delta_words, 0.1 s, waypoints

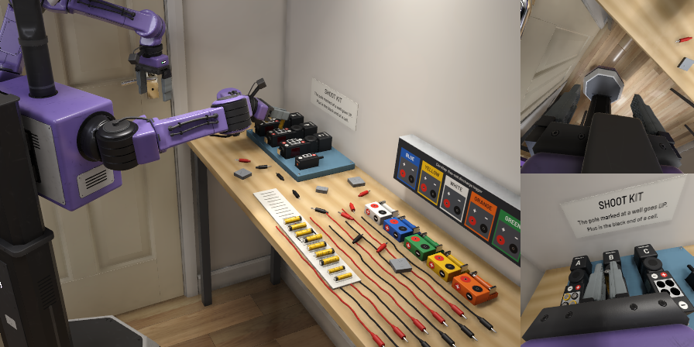R 87 702 1709, 84 36 41, 43 0 -90, 13. L -321 596 1614, 0 100 0, 81 0 -58, 94. Base. Camera 823, 1 48 88, 100 -1 0

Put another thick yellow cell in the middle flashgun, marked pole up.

R down 4 tipaway 2 tipright 4 close 13 L right 0 B500500501
